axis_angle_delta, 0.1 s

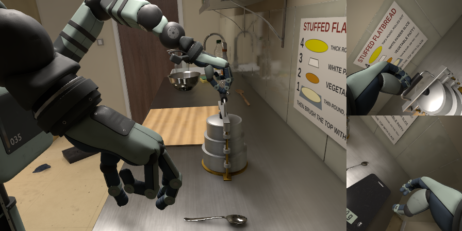R 473 -268 233, 0 0 -100, 100 0 0, 34, tips 12 16 105, 20 62 105, 6 63 105, -8 34 55. L 605 177 235, 18 -1 -98, -98 0 -18, 0, tips 13 -38 102, 19 -45 104, 5 -45 103, -8 -34 54. Base. Camera 549 -501 418, -12 93 -35, 99 9 -9

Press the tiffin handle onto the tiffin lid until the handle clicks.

right position: 0.0 0.0 0.0; gripper: 3.3; thumb: 0.0 0.0 0.0; index: 0.0 0.1 0.0; middle: 0.0 0.0 0.0; ring: 0.0 0.0 0.0
left position: -0.1 0.0 -0.8; rotation: 0.12 0.99 -0.08 0.1; gripper: 0.5; thumb: -0.1 0.9 0.3; index: 0.1 -0.4 0.1; middle: 0.0 -0.5 0.2; ring: 0.0 0.0 0.1
base: 0.0 0.0 0.0
